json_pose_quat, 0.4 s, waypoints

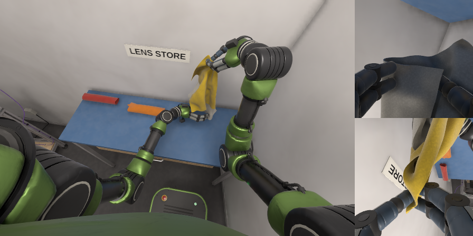R 581 -36 1342, 43 58 -69, -90 28 -33, 0, tips 0 -8 146, 12 5 148, -12 4 147. L 579 -60 1005, 17 -98 -14, 95 20 -24, 44, tips 0 31 146, 12 -30 146, -12 -30 146. Base. Camera 101 12 1710, 51 9 -86, 17 -99 0
{"right": {"position": [0.581, -0.036, 1.342], "rotation": [0.380, -0.594, 0.703, 0.090], "gripper": 0.000, "thumb": [0.000, -0.008, 0.146], "index": [0.012, 0.005, 0.148], "middle": [-0.012, 0.004, 0.147]}, "left": {"position": [0.579, -0.060, 1.005], "rotation": [0.446, 0.412, 0.632, -0.481], "gripper": 0.044, "thumb": [0.000, 0.031, 0.146], "index": [0.012, -0.030, 0.146], "middle": [-0.012, -0.030, 0.146]}, "base": [0.000, 0.000, 0.000]}

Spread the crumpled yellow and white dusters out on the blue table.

{"right": {"thumb": [0.000, 0.005, 0.140], "index": [0.012, -0.007, 0.142], "middle": [-0.012, -0.007, 0.142]}, "left": {"index": [0.012, -0.029, 0.146], "middle": [-0.012, -0.029, 0.147]}}
